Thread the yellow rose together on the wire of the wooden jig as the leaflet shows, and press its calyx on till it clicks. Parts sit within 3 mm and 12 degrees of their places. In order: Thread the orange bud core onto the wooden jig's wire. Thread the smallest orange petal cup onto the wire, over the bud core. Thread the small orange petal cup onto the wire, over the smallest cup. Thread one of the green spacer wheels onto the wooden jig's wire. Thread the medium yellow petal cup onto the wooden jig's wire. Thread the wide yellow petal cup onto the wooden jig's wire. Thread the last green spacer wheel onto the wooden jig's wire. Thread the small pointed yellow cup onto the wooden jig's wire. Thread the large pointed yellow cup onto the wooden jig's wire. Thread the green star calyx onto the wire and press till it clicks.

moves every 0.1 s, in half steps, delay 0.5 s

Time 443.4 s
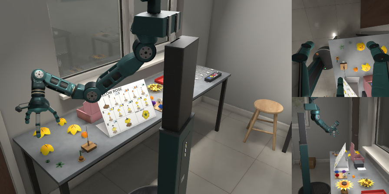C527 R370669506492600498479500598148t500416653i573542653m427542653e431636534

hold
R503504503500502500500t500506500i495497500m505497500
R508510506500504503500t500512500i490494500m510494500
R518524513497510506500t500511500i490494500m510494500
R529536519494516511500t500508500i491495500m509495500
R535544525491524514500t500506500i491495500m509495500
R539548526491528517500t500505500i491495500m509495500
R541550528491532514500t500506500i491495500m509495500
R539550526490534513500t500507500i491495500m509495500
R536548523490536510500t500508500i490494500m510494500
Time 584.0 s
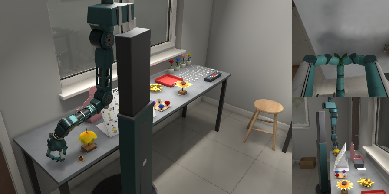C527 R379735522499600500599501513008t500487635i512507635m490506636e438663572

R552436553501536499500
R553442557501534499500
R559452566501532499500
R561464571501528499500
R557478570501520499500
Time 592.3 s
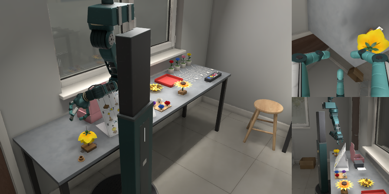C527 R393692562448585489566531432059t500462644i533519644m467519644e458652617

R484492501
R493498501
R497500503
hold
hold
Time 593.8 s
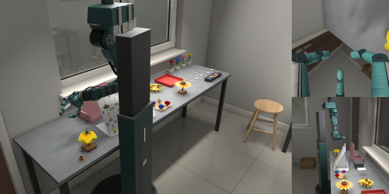C527 R379686565431571486553537424060t500462644i533519644m467519644e469652611

hold
hold
hold
hold
hold
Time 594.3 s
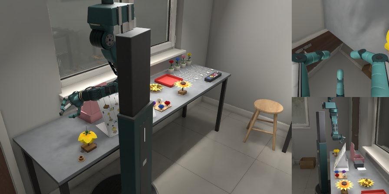C527 R379686565431571486553537424060t500462644i533519644m467519644e469652611

done
